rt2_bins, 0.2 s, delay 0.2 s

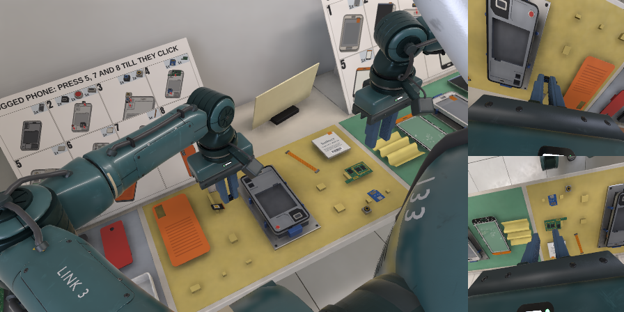R 381 -212 931, 0 0 -100, 0 100 0, 26. L 460 85 883, -1 0 -100, -3 100 0, 11. Base. Camera 39 223 1422, 66 -26 -70, -47 -87 -13

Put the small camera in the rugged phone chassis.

0 128 128 128 128 128 128 194 132 113 125 128 128 122 233 128 128 128
